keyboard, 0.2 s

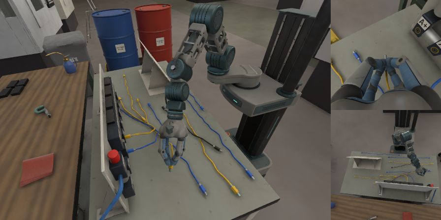R -11 542 341, -13 79 -60, -56 44 70, 0, tips 0 -5 157, 10 0 158, 0 13 160, -14 0 160. Base. Camera 632, -4 65 76, 100 6 0

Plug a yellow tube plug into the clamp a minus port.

> a6 r5 w3 e8
